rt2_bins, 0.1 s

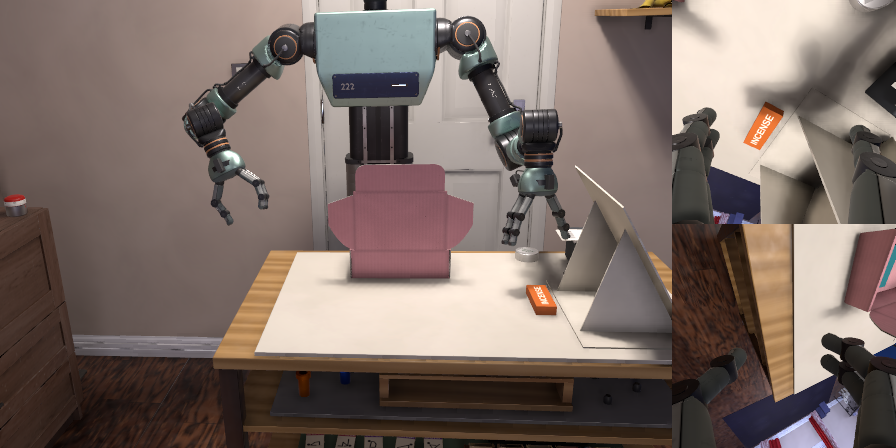R 441 -301 160, 26 41 -88, 0 91 42, 74, tips 0 -46 146, 12 45 147, -12 45 147. L 518 359 126, 19 2 -98, -45 89 -7, 126, tips 0 76 146, 12 -74 147, -12 -74 147. Base. Camera 1827 60 592, -94 -10 -32, -9 100 -3

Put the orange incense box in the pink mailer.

0 128 128 128 128 128 128 106 128 128 128 128 128 128 128 128 128 135 128 125 129 128 149 1 128 128 128 128 128 128 128 128 128 128 128 128
